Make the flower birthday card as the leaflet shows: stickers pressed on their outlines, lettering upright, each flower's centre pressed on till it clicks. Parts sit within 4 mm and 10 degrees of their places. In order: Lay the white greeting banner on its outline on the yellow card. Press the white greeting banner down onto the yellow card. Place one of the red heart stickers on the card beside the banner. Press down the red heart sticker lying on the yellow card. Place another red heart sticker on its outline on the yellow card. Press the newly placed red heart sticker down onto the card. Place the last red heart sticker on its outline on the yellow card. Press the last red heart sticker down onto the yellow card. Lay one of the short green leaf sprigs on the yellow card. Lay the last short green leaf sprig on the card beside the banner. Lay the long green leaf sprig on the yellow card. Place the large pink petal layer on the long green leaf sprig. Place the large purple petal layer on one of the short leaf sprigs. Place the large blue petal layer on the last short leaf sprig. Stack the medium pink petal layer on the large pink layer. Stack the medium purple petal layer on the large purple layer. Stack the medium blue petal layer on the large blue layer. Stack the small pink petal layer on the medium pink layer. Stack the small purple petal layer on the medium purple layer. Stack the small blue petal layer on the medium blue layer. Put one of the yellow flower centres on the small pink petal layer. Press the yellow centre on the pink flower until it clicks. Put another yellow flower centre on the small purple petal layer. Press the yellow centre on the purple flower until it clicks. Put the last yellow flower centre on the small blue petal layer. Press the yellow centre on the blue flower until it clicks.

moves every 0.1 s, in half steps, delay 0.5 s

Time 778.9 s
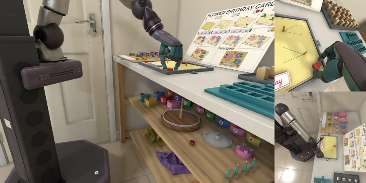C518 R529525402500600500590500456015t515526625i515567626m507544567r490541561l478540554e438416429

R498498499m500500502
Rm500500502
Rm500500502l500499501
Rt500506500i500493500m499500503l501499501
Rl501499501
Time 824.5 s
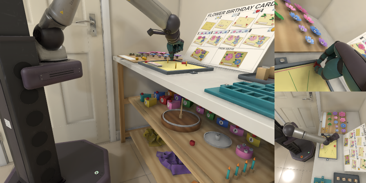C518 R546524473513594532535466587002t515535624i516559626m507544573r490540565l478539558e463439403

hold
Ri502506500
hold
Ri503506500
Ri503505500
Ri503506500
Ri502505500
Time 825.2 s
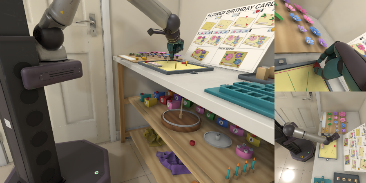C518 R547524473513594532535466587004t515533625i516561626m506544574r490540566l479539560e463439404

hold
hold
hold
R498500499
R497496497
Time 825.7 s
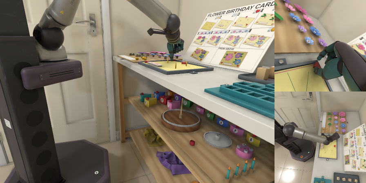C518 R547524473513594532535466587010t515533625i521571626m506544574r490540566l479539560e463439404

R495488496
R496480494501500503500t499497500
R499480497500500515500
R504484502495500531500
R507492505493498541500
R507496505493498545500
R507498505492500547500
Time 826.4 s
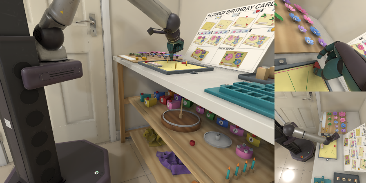C518 R546522473513594532535466587014t515529625i521572626m506544574r490540566l479539560e463438404

R507502505492500547500
R506504507492500547500
R505506504491500544500
R501504503494500533500
hold
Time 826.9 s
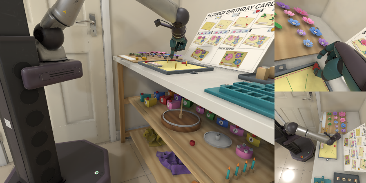C518 R547521473486595529542479588014t515529625i521572626m506544574r490540566l479539560e468441413

hold
R498498499
hold
hold
R500502500t501492499i496500500
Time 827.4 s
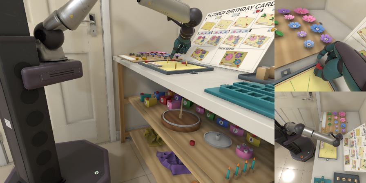C518 R547522474460588525546496589014t515529625i521572626m506544574r490540566l479539560e476449420

R500508500
R500512500i496500500
R498514499i497500500
R494510493t500499500
R491504485
R490500478
R489500475
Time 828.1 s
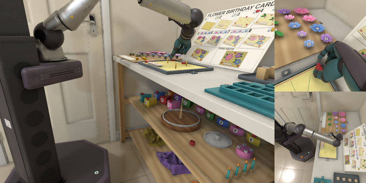C518 R547523474460588525546496589021t515523624i517573626m506544574r490540566l479539560e477450420

R490500478i500498499
R489502480
R490500483
R492500483i500501500
R494498489
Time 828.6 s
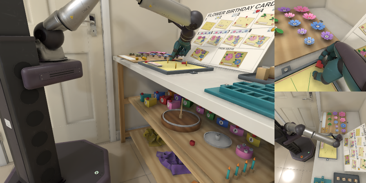C518 R546524472460588525546496589023t515521624i515573626m506544574r490540566l479539560e476450418

Ri500501501
R498496504
R500494509
R500494509
hold
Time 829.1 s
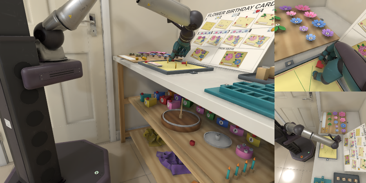C518 R545525468460588525546496589022t515521624i515572625m506544574r490540566l479539560e475449416

R499496502
hold
hold
hold
hold
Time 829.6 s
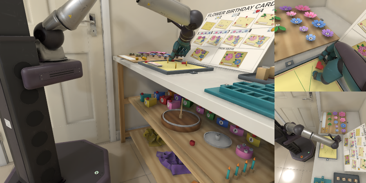C518 R545524468460588525546496589022t515521624i515573626m506544574r490540566l479539560e475449417

hold
R496498498
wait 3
R501500498500494500500t500503501i500496500
R504502500500490500500t500502500i500496499m500500499r500500499l500500499
R504504502500490500500t500503500i500497500m499500500r499500500l499500500
R502506501l500500501
R498506499m500500501r500500501l500500501
R498506499
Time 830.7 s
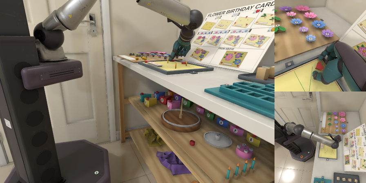C518 R545524468460588524545496589022t515522624i515572626m506544574r490540566l479539560e475449417

Rt499500500
Rt498500500
Rt497500500
hold
Rt496500500
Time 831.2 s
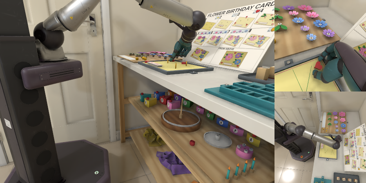C518 R546525468458588522541496591017t517525624i515570626m506544574r490540566l479539560e477452418

hold
R497502503497498501500
R498498504490494502500t495499500
R498498504488492503500
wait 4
R497498501t502505500i500494499
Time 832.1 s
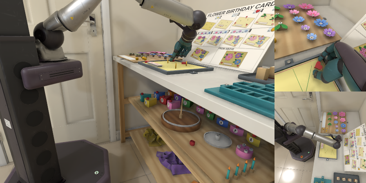C518 R546525469457588517539501592017t514524624i515569626m506544574r490540566l479539560e478452420

hold
Rt502505500i500494500
Rt501504500i500496500
Rt501500500i499500500
Rt501502499i500499499m500500498r500500498l500500498
Rt500504499i500497499m500500497
Rr500500497l501500498
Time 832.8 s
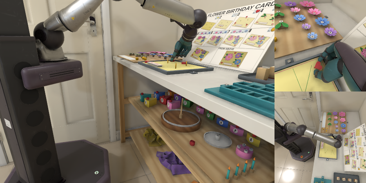C518 R546525469456588515538503593011t514528624i516565625m506544574r490540566l479539560e478453421

Rm500500498r500501498l501501498
hold
Rm500500499
hold
hold
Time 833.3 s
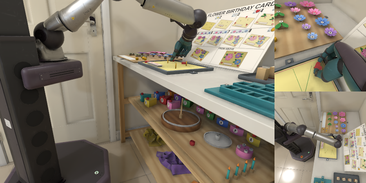C518 R546525469456588515538503593010t515529624i515564625m506544572r490540564l478539558e478453421

R496496498
R496494498
R498490499
R498490499
hold
R498494499
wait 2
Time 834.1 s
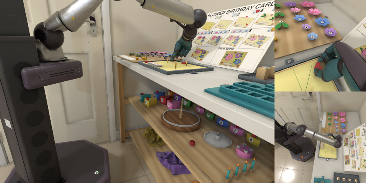C518 R546525469456588515538503593010t514529624i515564625m506544571r490541563l479540557e478452421

hold
R497490501
R496482498
R495466496497504497500
R493458490497510492500
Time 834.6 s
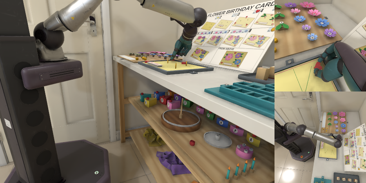C518 R546523469456588515538503593010t514529624i515564625m506544571r490541563l479540557e478452421

R490462487493518486500
R490474483491524481500
R487484479488528477500
R486492476486532476500
R484494476484534476500
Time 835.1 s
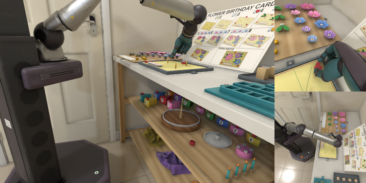C518 R546519468458589515540503592010t514529624i515564625m506544571r490541563l479540557e476448421

R485496474483536475500
R485496474480536476500
R485498474477534477500
R484498476477534477500
R484498476477534479500
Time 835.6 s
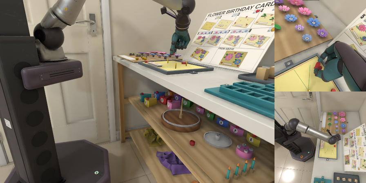C518 R544516464475596514558503581010t514529624i515564625m506544571r490541563l479540557e463433420

R486498476476534481500
R487498479475534482500
R487498479473536482500
R487498479472536483500
R487498479472534485500
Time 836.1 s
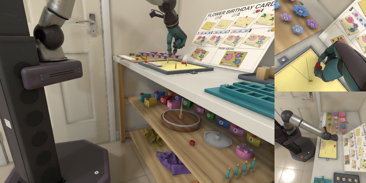C518 R542516458494600503578503562010t514529624i515564625m506544571r490541563l479540557e449422425

R490498478473534488500
R492498479470534489500
R492498479469536491500
R492500479468536493500
R492500479468536493500
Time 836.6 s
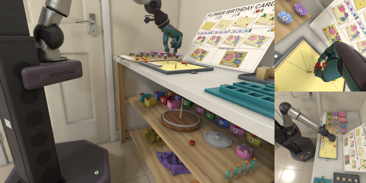C518 R540516453504598483592503539010t514529624i515564625m506544571r490541563l479540557e440417440

R493498477467534494500
R494498478467534496500
R494498478468536499500
R494500478467536501500
R495500476466536503500
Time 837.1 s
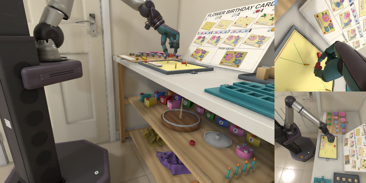C518 R538517447503592462599502514010t514529624i515564625m506544571r490541563l479540557e434421464

R495504476468534503500
R496514479470532504500
R495528481473530506500
R496536483478524506500
R498534486485518504500
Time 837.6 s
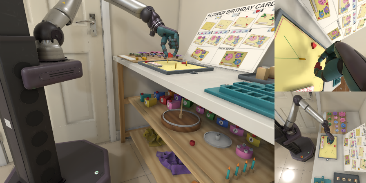C518 R537516442491581442599502487010t514529624i515564625m506544571r490541563l479540557e435434485

R498524490490512502500
hold
hold
hold
hold
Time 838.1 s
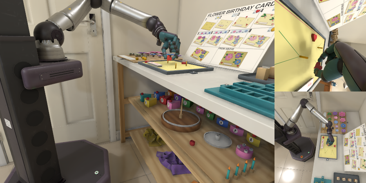C518 R536521438475568431594501467010t514529624i515564625m506544571r490541563l479540557e441449494

hold
hold
R501500498
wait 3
R500504500
R500508500
R498510499
R498508499
hold
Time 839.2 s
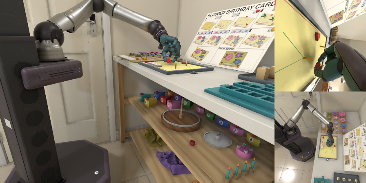C518 R536523437473567431593501464010t514529624i515564625m506544571r490541563l479540557e443451495

hold
hold
Rt500502500
Rt500501500i500499500
Rt500499500i500501500
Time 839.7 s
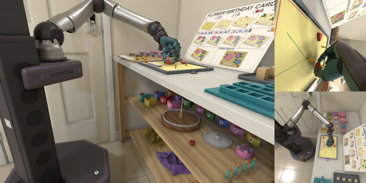C518 R536525437473567431593501464010t514529624i515564625m506544571r490541563l479540557e443452496

Rt500497500i500504500
Rt500495500i500505500
Ri500505500
Rm500500502r500500502l500500501
Rt501499500l500500502
Rm500500502r500500502
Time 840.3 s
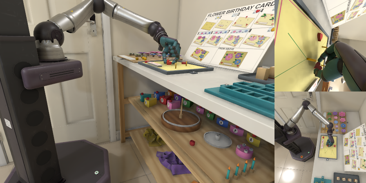C518 R536525437473567431593501464011t514528624i515564625m506544571r490541563l479540557e443452496

Rm500500502r500500502
Rl500499501
hold
hold
R496494494516498494500
R491490490529498489500
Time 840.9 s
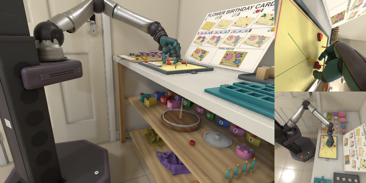C518 R536525437473567431593501464019t515524624i515570625m507544574r490541566l479539559e443452496

R490486483540496483500
R489486480543496482500
R489488475543496482500
R490490474545496483500
R492492473543496482500
R497494472545498483500
R502496475543498482500
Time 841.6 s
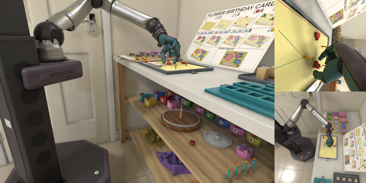C518 R535524436479579442594500466019t515524624i515570625m507544574r490541566l479539559e440442489

R508496477543498482500
R513498481543496482500
R515498485542496484500
R516496494530498487500
R514496502
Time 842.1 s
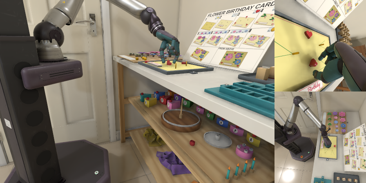C518 R534523432492595470595498468019t515524624i515570625m507544574r490541566l479539559e438426471

R510500511
R506500511
R503500512
R501498512
R501498507
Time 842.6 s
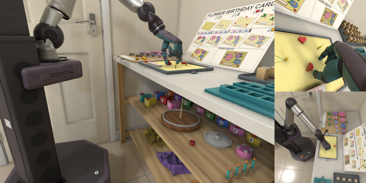C518 R537523430503600498595496469019t515524624i515570625m507544574r490541566l479539559e440419452

R498496504
R495490507
R488486512
R481486524
R476490531
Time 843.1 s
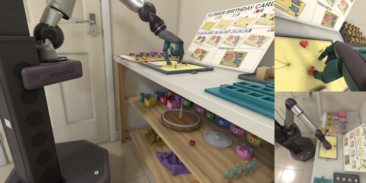C518 R539523432504600499595496469019t515524624i515570625m507544574r490541566l479539559e440420454

R481494524
hold
hold
hold
R499504502500510500500
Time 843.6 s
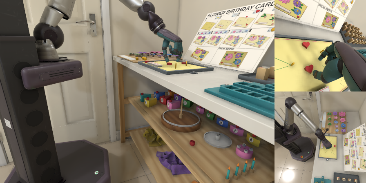C518 R537521435504600499595496469019t515524624i515570625m507544574r490541566l479539559e437419456

R499510502500516500500
R499516502500516500500
R498518499
R498516499
R498512499
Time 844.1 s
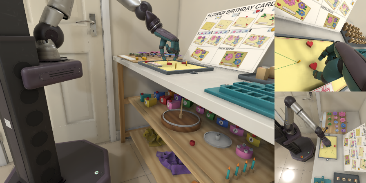C518 R535521438504600499595496468019t515524624i515570625m507544574r490541566l479539559e435419458

hold
hold
hold
Rt500505500i500495500
hold
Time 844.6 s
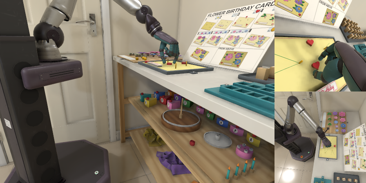C518 R535525438504600498592496461019t515524624i515570625m507544574r490541566l479539559e437422463

Rt500505500i500495500
Rt500505500i500495500
Rt500505500i500495500
Rt500505500i500495500
Rt500503499i500497499m500500499r500500499
Rm500500498r500500498l500500498
Rm500500497r500500497
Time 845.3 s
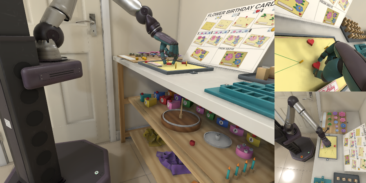C518 R535525438504600498592496461012t515528625i515565625m507544574r490541566l479539559e437422463

Rl500501498
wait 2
R499496497
R499490497
R499478497
R499466497
R496458483
R492454464500502500500
R486456437500504500500
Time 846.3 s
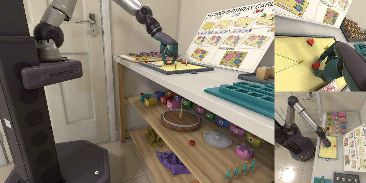C518 R535524438504600498592496461010t515529625i515563625m507544571r490541563l478540557e437422463

R482464416500506500500
R481478395500508500500
R480492386500508500500
R480512386500508500500
R481530393500508500500
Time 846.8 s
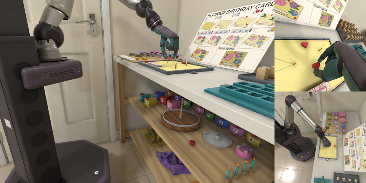C518 R534516433504600498592496460010t515529625i515563625m507544571r490541563l478540557e433418459

R484538412
R488536433501504498500
R491524461
R493512482500502500500
hold
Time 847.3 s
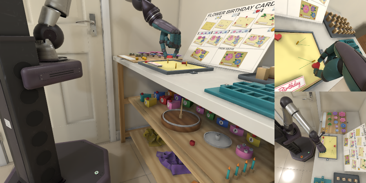C518 R530516410504600498589496455010t515529625i515563625m507544571r490541563l478540557e434416447

hold
hold
R500504500
R503510499
R503514499
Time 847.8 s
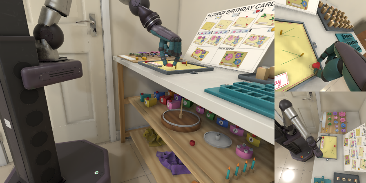C518 R529521402504600498588496453010t515529625i515563625m507544571r490541563l478540557e437416442

R501516498
R499514497
R498512499
hold
hold
hold
